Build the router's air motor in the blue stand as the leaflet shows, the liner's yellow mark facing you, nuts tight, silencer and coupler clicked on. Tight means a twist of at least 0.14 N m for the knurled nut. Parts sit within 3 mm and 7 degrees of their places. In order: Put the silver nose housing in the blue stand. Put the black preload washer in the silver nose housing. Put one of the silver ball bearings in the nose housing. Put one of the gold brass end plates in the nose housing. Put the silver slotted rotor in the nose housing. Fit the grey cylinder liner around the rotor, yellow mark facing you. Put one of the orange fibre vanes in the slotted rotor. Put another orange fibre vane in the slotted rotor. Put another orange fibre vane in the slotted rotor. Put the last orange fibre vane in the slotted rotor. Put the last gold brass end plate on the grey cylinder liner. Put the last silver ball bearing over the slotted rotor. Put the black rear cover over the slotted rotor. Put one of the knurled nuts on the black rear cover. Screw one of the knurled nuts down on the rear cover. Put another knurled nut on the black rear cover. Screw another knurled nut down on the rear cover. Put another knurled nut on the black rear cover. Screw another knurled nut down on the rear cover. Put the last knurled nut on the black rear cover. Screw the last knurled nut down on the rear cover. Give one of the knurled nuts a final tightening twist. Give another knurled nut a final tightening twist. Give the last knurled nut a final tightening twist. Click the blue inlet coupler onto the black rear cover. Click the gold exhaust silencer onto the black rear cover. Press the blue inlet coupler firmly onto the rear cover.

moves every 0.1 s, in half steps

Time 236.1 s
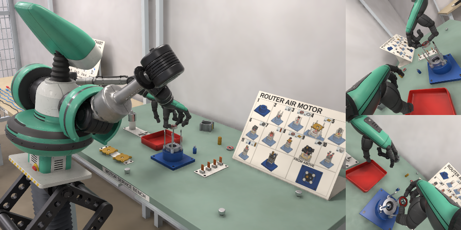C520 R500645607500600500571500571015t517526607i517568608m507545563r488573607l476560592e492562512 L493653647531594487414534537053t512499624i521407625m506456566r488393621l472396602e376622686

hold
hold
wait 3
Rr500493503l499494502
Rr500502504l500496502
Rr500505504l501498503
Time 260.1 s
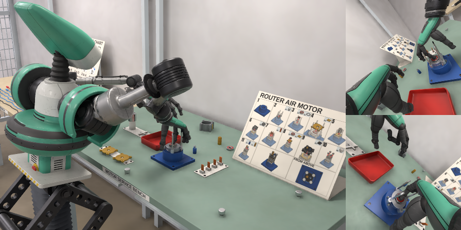C520 R499661604500600500567500574080t515488623i520560624m504606625r487607622l472603603e498571512 L492652647531594486414534537053t512499624i521407625m506456566r488393621l472396602e376622686

Ri503502502
Ri502498501
Ri500496500
Ri498497500
Ri497499501
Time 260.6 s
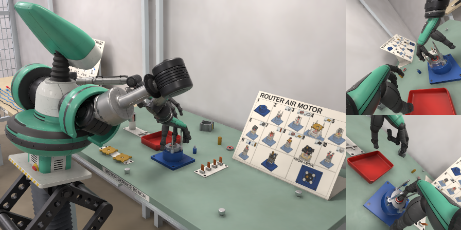C520 R499661604500600500567500574079t515488623i522557625m504606625r487607622l472603603e499571512 L492653647531594486414534537053t512499624i521407625m506456566r488393621l472396602e376622686

Ri497501501
Ri497504501
Ri497508500
Ri498508500
Ri501508500
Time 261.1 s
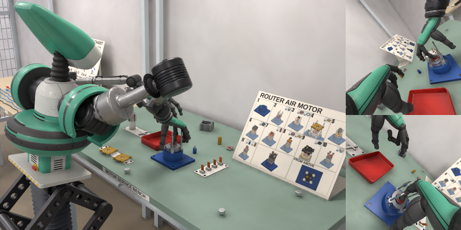C520 R499661604500600501567500574080t515488623i519559624m504606625r487607622l472603603e498571512 L492652647531594486414534537053t512499624i521407625m506456566r488393621l472396602e376622686

Ri504509501
Ri504509502
Ri505505502
Ri502499501
Ri499494500
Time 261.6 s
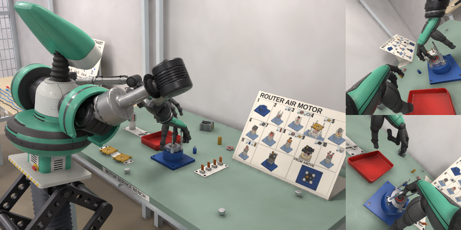C520 R499661604500600500567500574081t515488623i524561625m504606625r487607622l472603603e498571512 L492652647531594487414534537053t512499624i521407625m506456566r488393621l472396602e376622686

R500500500i496493500
R498498498i496493499
R498496498i497495499
R499496496i497497499
Ri498501499
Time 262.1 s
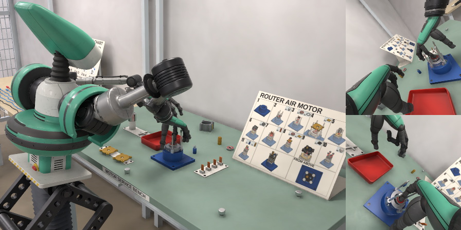C520 R499660604500600501567500574078t515488623i519556625m504606625r487607622l472603603e498571512 L493653647531594486414534537053t512499624i521407625m506456566r488393621l472396602e376622686

Ri500504500
R498502498i503508500
Ri504508500
Ri504506501
Ri504503501
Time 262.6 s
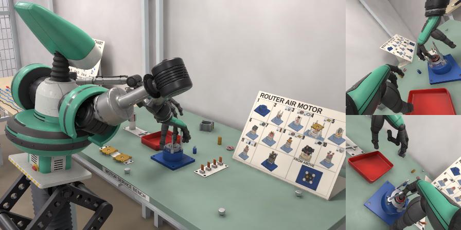C520 R499661604500600500567500574082t515488623i523564625m504606625r487607622l472603603e498571512 L493652647531594487414534537053t512499624i521407625m506456566r488393621l472396602e376622686

Ri502495501
Ri499492500
Ri496493500
Ri497497499
R500492500i497501499
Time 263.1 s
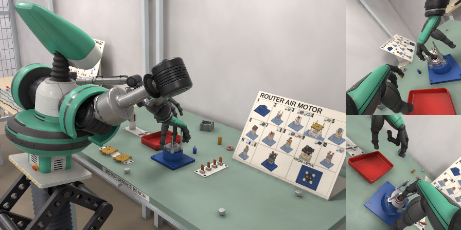C520 R499660604500600500567500574079t515488623i521558625m504606625r487607622l472603603e498571512 L493653647531594487414534537053t512499624i521407625m506456566r488393621l472396602e376622686

R500478498i498503499e489484494
R500462498i498504500e482480486
R498446500i500502500e479482480
R498440500i501500501
R500438500
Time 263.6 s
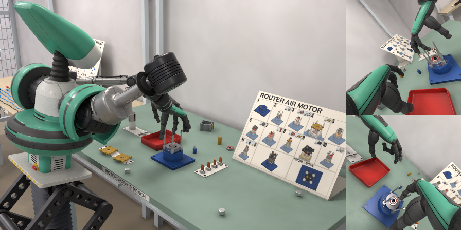C520 R499648604500600501567500574081t515488623i520561625m504606625r487607622l472603603e494567507 L493652647531594486414534537053t512499624i521407625m506456566r488393621l472396602e376622686

R502444500i501499500
R502450500
R500462500
R500482500
hold
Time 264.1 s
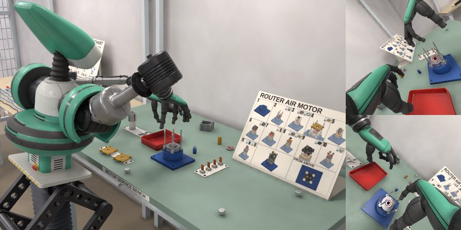C520 R499638604500600501567500574080t515488623i521560625m504606625r487607622l472603603e490565503 L493653647531594486414534537053t512499624i521407625m506456566r488393621l472396602e376622686

R500500500
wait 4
Lt500501500i500499500
Lt500503501i500496501m500502510
Lt501507500i500493501m499497532
Lt503510499i500490499m498464554
Lt503510498i500495499m498440547
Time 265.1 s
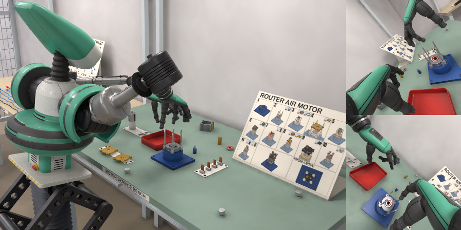C520 R499638604500600501567500574080t515488623i521560625m504606625r487607622l472603603e490565503 L493653647531594487414534537065t513505624i521399626m505453600r488393621l472396602e376622686

Li500496499m499443526
Lm500467505
Lm500487500
Li500497499
Lt500498501i500501500m500498500
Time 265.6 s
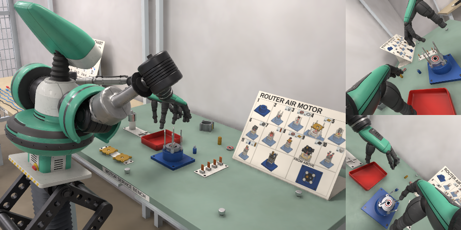C520 R499638604500600501567500574080t515488623i521560625m504606625r487607622l472603603e490565503 L493653647531594487414534537096t515512623i521396625m504394626r488393621l472396602e376622686

Lt500500501i501500500
Li501513503
Li501515503
hold
Li500509501
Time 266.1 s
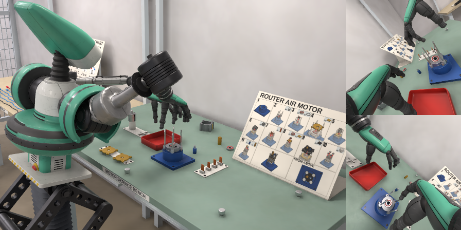C520 R499638604500600501567500574080t515488623i521560625m504606625r487607622l472603603e490565503 L493653647531594487414534537095t515512623i522410628m504394626r488393621l472396602e376622686

Li499506500
Li499505500
Li500504500
Li500504499
hold
Li500503499
Li500505499
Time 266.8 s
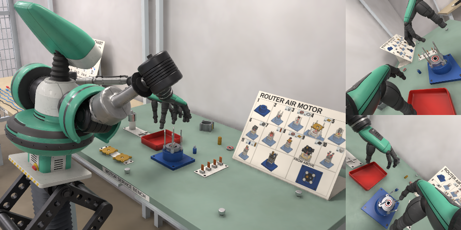C520 R499638604500600501567500574080t515488623i521560625m504606625r487607622l472603603e490565503 L493653647531594487414534537090t515512623i521421627m504394626r488393621l472396602e376622686

Li500505499
R502498498 Li500504499
R511494496498502498500
R529486489
R545480480
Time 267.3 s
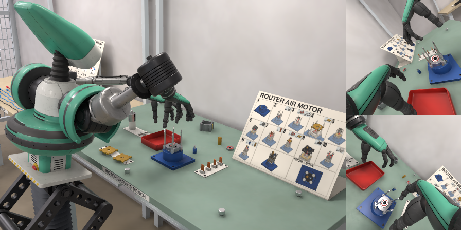C520 R503636602501600500568500574080t515488623i521560625m504606625r487607622l472603603e490566502 L492653647531594486414534537088t515512623i521426626m504394626r488393621l472396602e376622686

R559474471500502498500e493524462
R568472462498500498500e490526459
R574472455498498500500e493538454
R577474448500494502500e495550452
R576480443501490504500e497558453
